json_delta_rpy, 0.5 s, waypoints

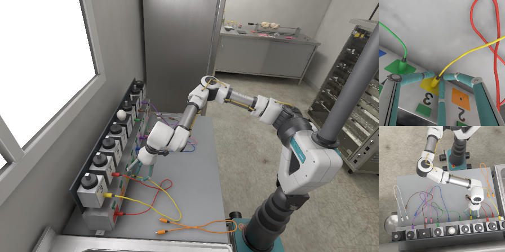R 721 -11 46, 39 2 -92, -1 100 2, 19, tips 0 -27 199, 9 5 200, -9 5 200. Base. Camera 533 521 781, -4 -79 -61, -100 -2 9

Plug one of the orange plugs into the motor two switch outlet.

{"arm": {"position": {"x": -63.7, "y": 12.4, "z": 49.9}, "rotation": {"roll": -0.4, "pitch": 0.0, "yaw": 1.9}, "thumb": {"thumb_x": 0.0, "thumb_y": -0.2, "thumb_z": 0.0}, "index": {"index_x": 0.2, "index_y": -0.3, "index_z": -0.2}, "middle": {"middle_x": 0.3, "middle_y": 0.4, "middle_z": 0.1}}}
